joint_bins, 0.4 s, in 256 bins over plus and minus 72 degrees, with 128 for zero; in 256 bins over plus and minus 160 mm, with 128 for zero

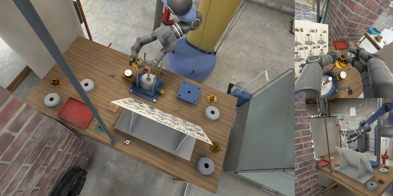R joints 57 13 -57 82 -83 -100 -137, 997 -72 297, 78 -44 -45, -30 -89 34, 16, tips 0 -19 176, 15 23 178, -15 14 178. Torso joints 881. Base. Camera 1378 186 900, -37 -19 -91, -55 83 6

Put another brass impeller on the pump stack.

120 124 135 132 142 114 112 1 128 128 128 128 128 128 128 128 128 129 128 128 128
